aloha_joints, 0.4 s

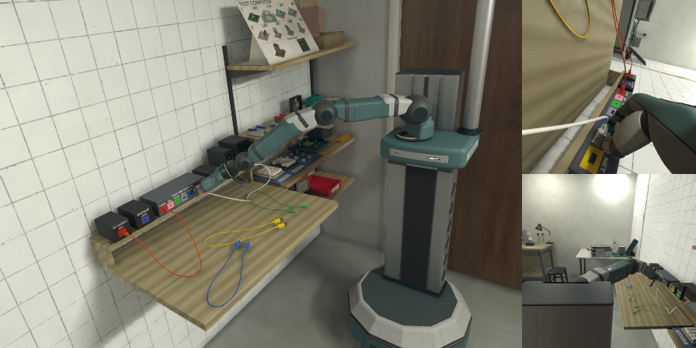R joints 50 79 43 -10 -71, 594 -679 932, -1 -87 -49, 100 -2 0, 6, tips 18 32 125, 16 61 125, 6 45 63. Torso joints 697. Base. Camera 1484 434 1589, -69 -60 -40, -61 78 -11
[0.874, 1.383, 0.759, -0.170, -1.243, 0.06, 0.018, 0.032, 0.125, 0.016, 0.061, 0.125, 0.006, 0.045, 0.063, 0.697, 0.000, 0.000, 0.000]

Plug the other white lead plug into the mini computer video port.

[0.875, 1.381, 0.764, -0.176, -1.242, 0.00, 0.019, 0.036, 0.123, 0.017, 0.057, 0.124, 0.006, 0.045, 0.063, 0.697, 0.000, 0.000, -0.002]
